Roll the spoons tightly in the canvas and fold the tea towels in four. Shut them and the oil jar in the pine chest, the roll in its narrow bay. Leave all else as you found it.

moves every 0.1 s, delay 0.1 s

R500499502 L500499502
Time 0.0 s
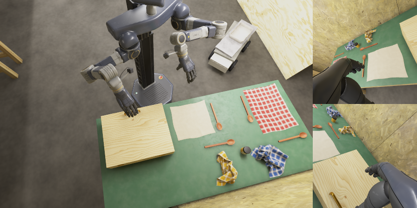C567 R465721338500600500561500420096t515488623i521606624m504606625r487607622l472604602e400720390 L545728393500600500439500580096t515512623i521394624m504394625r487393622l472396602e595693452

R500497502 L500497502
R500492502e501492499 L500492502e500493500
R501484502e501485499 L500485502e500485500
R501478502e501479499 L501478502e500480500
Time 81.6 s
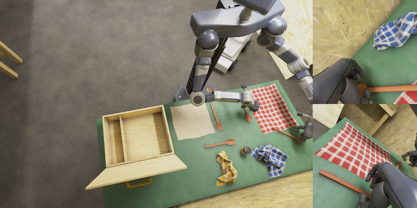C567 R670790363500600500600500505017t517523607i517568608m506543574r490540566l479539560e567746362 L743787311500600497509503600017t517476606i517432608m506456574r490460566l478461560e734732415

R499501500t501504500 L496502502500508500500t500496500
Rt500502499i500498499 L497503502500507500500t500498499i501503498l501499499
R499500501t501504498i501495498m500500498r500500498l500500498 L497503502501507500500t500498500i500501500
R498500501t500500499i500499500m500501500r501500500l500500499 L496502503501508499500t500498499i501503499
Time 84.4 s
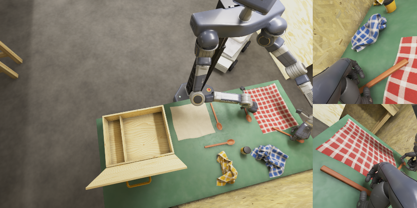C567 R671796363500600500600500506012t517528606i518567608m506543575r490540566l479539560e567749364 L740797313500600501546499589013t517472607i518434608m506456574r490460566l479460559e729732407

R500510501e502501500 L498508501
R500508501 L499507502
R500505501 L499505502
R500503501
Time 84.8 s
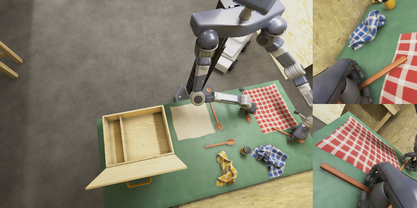C567 R671801363500600500600500506012t517528606i518567608m506543575r490540566l479539560e568750364 L740801314500600500546500589013t517472607i518434608m506456574r490460566l479460559e727734406

R499501501500500500500
R499499501
hold
hold
R499500501
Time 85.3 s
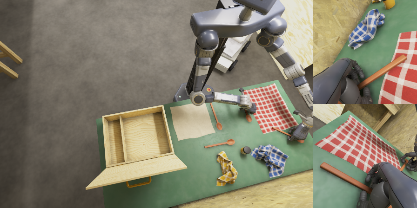C567 R672802363500600500600500506012t517528606i518567608m506543575r490540566l479539560e568750364 L740802314500600500546500589013t517472607i518434608m506456574r490460566l479460559e727734406

R499501501 L498499501
hold
R499501501 L499500501
R499501501
R499501500
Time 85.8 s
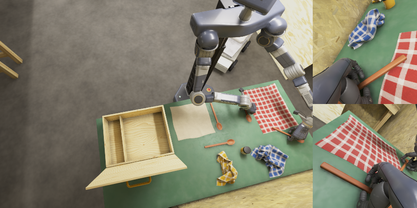C567 R672802363500600500600500506012t517528606i518567608m506543575r490540566l479539560e568750365 L740802314500600501545500589013t517472607i518434608m506456574r490460566l479460559e727734405

R499501500
R499501501
Ri499500500
hold
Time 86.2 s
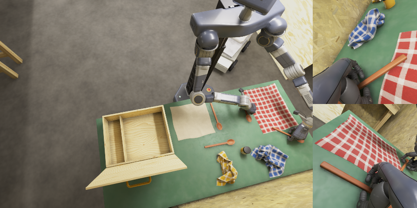C567 R672803363500600500600500506012t517528606i517567607m506543575r490540566l479539560e568750365 L740802314500600500546500589013t517472607i518434608m506456574r490460566l479460559e727734405

hold
L498500501
R498501501 L498502501
Ri500500501
hold
L499500502
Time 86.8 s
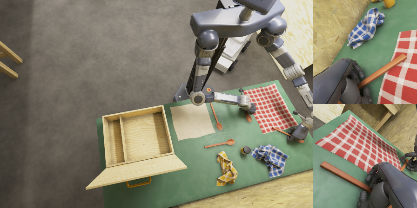C567 R672803363500600500600500506012t517528606i517567607m506543575r490540566l479539560e568750365 L740803314500600500546500589013t517472607i518434608m506456574r490460566l479460559e727734405

hold
hold
Ri499500501 Li499500500
hold
hold
Rt500505500i500495501 Lt500495499i500505500
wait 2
R499501500i500495500 Lt500498500i500505500
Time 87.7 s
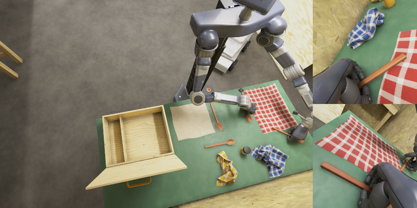C567 R672803363500600500600500506006t517532606i518563608m506543574r490540566l479539560e568750365 L740803314500600500545500589006t517468606i518438607m506456574r490460566l479460559e726734405

Ri500495500
Rt500501500 Lt500499500i500505500
R498500501t500502500i500495500 Lt500498500i500505500
Rt500499500i500499500 Lt500501500i500501500
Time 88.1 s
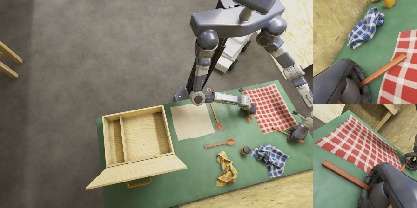C567 R672803363500600500600500506003t517533606i518559608m506543574r490540566l479539560e568750365 L740803314500600500545500589004t517467606i518441608m506456574r490460566l479460559e726734405

Rt500501499i500498499m500500498r500500499l500500499 Lt501499499i501502499m500500499r500500499l500500499
Rt501503498i501497498m500500497r500500497l500500497 Lt501497498i501502498m500500497r500500497l500500497
Rt501504498m500500497 Lt501496498i501504498
R499501501i501496499m500500497r500500497 Lm500500497r500500497
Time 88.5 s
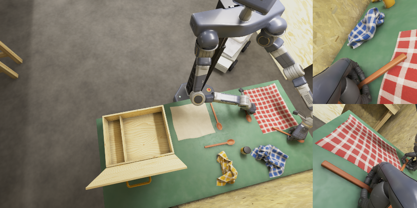C567 R672803363500600500600500506002t518534606i519558607m506543572r490540564l479539558e568750365 L740803314500600500545500589003t518466606i519442607m506456572r490460564l479460557e726734405

Rm500500497r500500497l501501498 L498500501t500497499m500500497r500500497l500500498
Rm500500497l501501498 Lm500500497l500500498
Rt500503499m500500497r500500497l501501498 Lm500500497r500500497l500499498
Rm500500497l500500498
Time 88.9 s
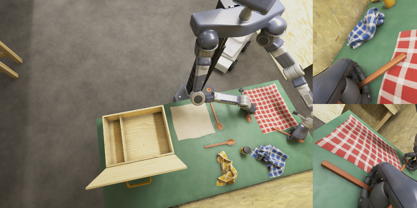C567 R672803363500600500600500506002t518534606i519558608m506543568r490540561l479540555e568750365 L740803314500600500545500589002t518466606i519442607m506456568r491460560l479460555e726734405

Lm500500497r499499498l500499498
R499500501m500501498r500501498l500501498
L499499501
R499501501 Lm500499499r500499499
Rm500500499r500501499
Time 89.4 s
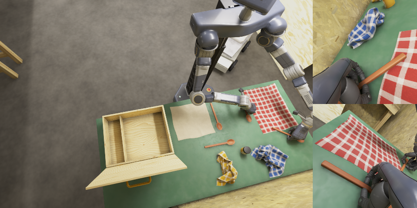C567 R672803363500600500600500506002t518534606i519558608m506544565r490541558l479541553e568750365 L740803314500600500545500589002t518466606i519442607m506456565r490459558l478459553e726734405

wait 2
L498500501
R499500501
hold
R499501501
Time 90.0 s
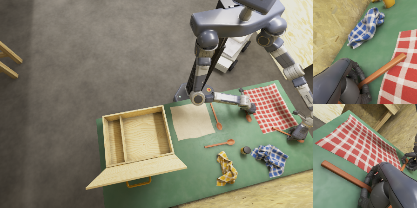C567 R672803363500600500600500506002t518534606i519558608m506544565r490541558l479541552e568750365 L740803314500600500545500589003t518466606i519442607m506455564r490459558l478459553e726734405

hold
hold
R499499501 L499498501
R499496501 L499495502
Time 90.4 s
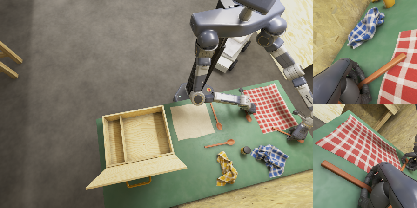C567 R672803363500600500600500506002t518534606i519558608m506544565r490541558l479541552e568750365 L740803314500600500545500589003t518466606i519442607m506455564r490459558l478459553e726734405

R499493501 L498492501
R499491501 L498490501
R499490501 L498489501
R499489500 L499489501
